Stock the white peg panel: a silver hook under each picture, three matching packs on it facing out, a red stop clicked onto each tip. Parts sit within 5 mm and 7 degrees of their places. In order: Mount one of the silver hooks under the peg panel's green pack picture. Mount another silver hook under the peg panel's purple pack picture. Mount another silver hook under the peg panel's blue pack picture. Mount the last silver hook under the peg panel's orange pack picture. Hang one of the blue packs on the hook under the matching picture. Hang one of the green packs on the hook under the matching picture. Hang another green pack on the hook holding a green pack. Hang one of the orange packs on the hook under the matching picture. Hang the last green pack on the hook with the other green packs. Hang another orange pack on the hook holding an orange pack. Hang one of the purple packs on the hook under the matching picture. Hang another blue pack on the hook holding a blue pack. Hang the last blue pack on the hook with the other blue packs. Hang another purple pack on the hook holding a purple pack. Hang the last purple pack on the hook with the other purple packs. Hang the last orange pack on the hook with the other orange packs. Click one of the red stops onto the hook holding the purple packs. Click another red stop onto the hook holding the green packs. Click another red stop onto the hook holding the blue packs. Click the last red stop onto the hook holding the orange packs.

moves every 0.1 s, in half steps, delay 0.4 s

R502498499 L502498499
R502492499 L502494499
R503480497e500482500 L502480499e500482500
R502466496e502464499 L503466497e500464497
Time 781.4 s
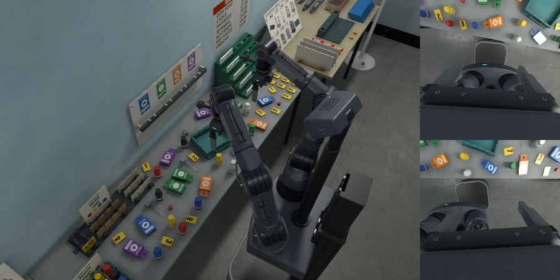C551 R553770536500600500548500588110e612739492 L508770469500600500548500588110e535742403

R502462496e502456499 L503460497e502456496
R502472499e500470500 L502472496e500470497
R502486499e500486500 Le500486500
L502496499
hold
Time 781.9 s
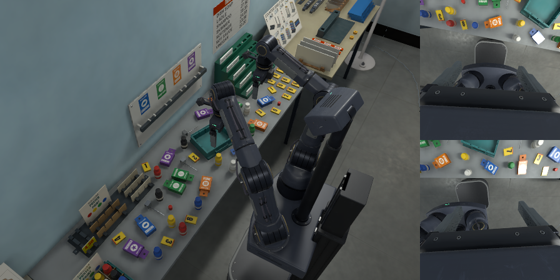C551 R553764536500600500548500588110e612733492 L508764469500600500548500588110e535736403

hold
hold
B501499500
B504493498
B510482495
B518469491
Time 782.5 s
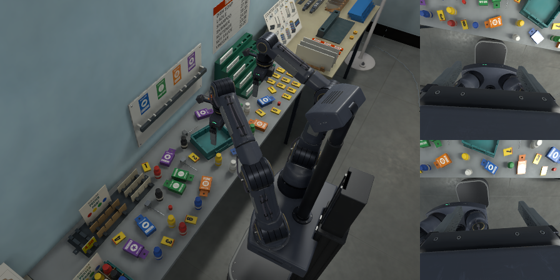C551 R553763536500600500548500588110e612731492 L508763469500600500548500588110e535734403

B524458488
B528451486
B531446485
B532444485
B530446485
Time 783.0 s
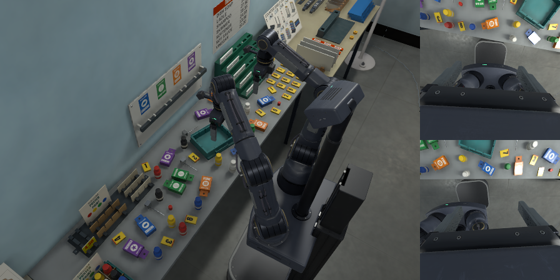C551 R554762546500600501549499587110e613731505 L508762480500600500549500587110e535734417

B527452486
B523460488
B517471492
B510482495
hold
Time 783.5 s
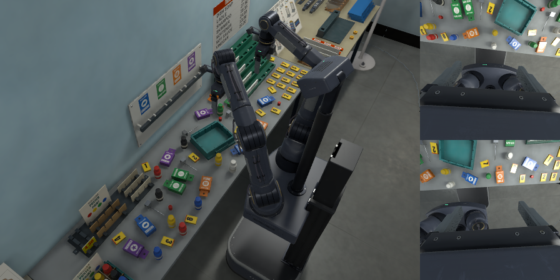C551 R560763581500600500554500584110e617731536 L511763518500600500554500584110e534734452

hold
hold
hold
hold
hold
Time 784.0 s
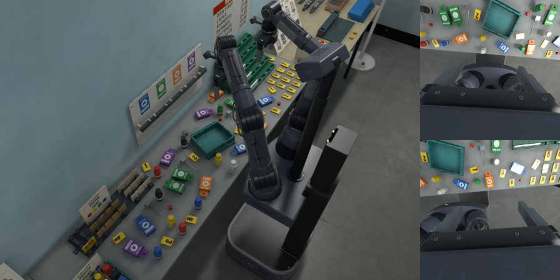C551 R564763594500600500556500583110e618731545 L513763532500600500556500583110e534734462

hold
hold
R496512501500500500460 L493512498501500502460
R488530505501500502460 L485530497501500502460
R478556508501502502460 L472556492503500503460
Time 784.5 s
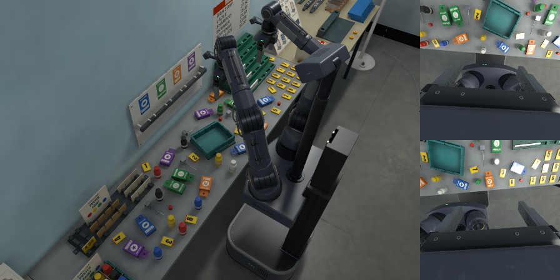C551 R564763594500600500556500583110e618731545 L513763532500600500556500583110e534734463

R471576509501502502500 L461578486504500505460
R467590510503502503460 L457592481504500505460
R465598509503500503460 L455598478504500505460
R467600510503500503460 L458600478504502505460
R467598510501502504464 L458598478502502506468
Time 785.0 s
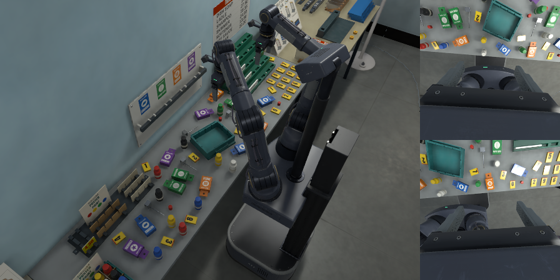C551 R561769595500600501556500583096e618731545 L509769532499600501556500583092e533734460

R468600509501502504500 L458600478502500506500
R469602510503502503500 L458598478504500505500
R469602510503502503500 L459598480504500505500
R468602509503502503500e426508497 L457600481
R468602509504500505500e425512501 L459602483504502505500
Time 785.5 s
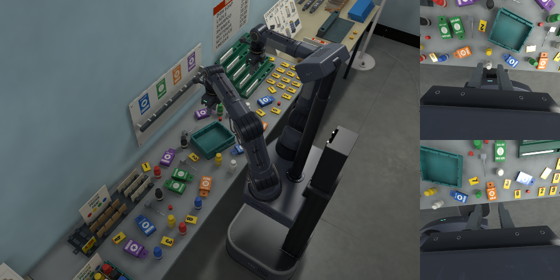C551 R552795598498600502557500582024e612731546 L498795527495600503557500582020e531734453

R469600510e426518508 L460600481504502505500
R472600511501502504500e424522515 L462600480504500505500
R472602511501502504500 L462602483502500506500
R474602509 L463600484502500506500
R475602508503502503500 L464600486504500505500
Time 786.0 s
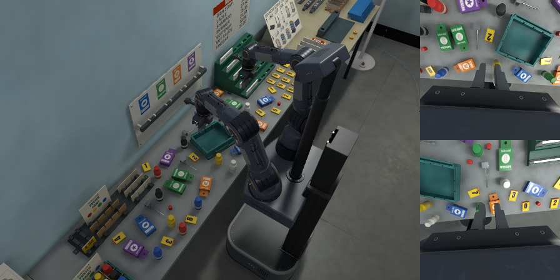C551 R543824601496600504558499581017e591734546 L485824522491599507557500582016e526736456

R475602508503502503500 L464602486504502505500
R477600507 L467600489504502505500
R481594508501500504500 L471594493504500505500
R485580507501502504500 L477582498502500506500
R493556504503502503500 L486558499502500506500
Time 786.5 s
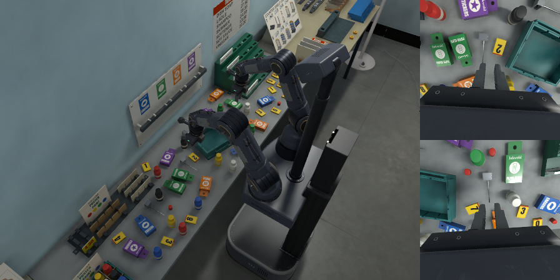C551 R536852604494600505560500580017e571743554 L475852518487599509557500582016e515742466

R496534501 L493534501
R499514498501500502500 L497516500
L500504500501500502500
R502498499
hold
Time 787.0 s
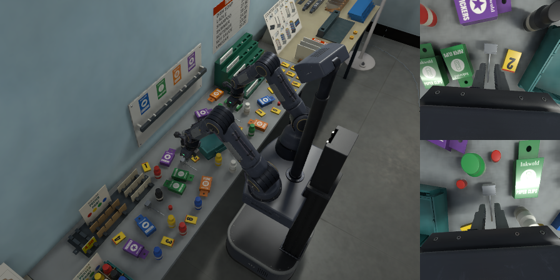C551 R531872606492600506560500580017e561752562 L468872517484598512558500582016e506750476

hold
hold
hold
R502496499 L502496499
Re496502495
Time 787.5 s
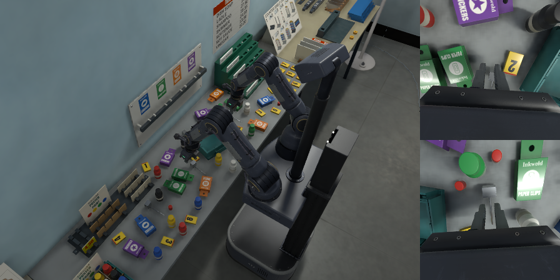C551 R531874606492599506561500580017e561752562 L468874517483598512558500582016e506751476

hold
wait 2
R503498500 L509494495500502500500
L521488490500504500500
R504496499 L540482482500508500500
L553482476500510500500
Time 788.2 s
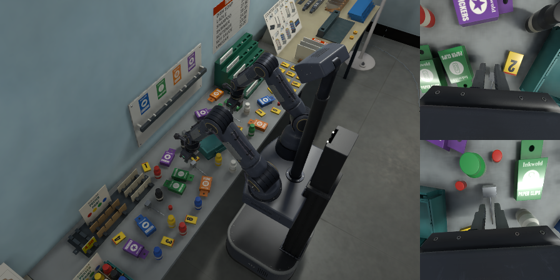C551 R531873606492599506561500580017e561752562 L468873517483598512558500582016e506750476

R502500499 L556494473500510500500
R500502500 L547508478500510500500
R500504500 L531516487500508500500
L515516495500506500500
L504510499
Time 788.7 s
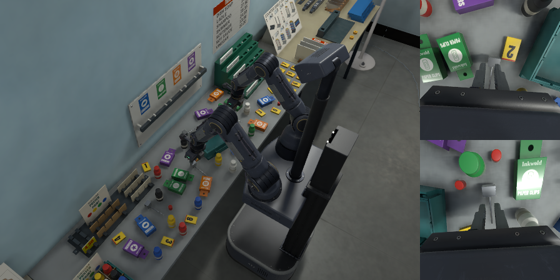C551 R532873606492599506561500580017e561752562 L478870512484598513563500578016e511746472

hold
hold
hold
R500512500 L500512503
R498526501 L497526505
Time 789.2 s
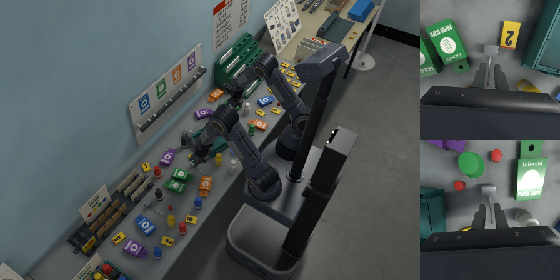C551 R531874606492599506561500580017e561752562 L482874511484598514567500575016e511746474

R497538503 L492538507500498500500
R497542503500500503500 L491542505500498500500
R498538501 L494538505
R500530500 L495530504
R500518500 L497518503
R500510500 L500510500
